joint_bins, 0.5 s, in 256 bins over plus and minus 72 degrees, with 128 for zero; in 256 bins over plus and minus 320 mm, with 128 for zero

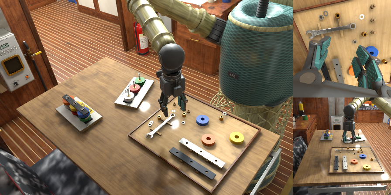R joints 129 23 68 106 -57 -78 1, 640 41 977, -1 -1 -100, -94 33 0, 61. Torso joints 454. Camera 1128 587 1653, -43 -63 -64, -78 62 -9

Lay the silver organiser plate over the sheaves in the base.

115 104 135 111 123 129 102 140 128
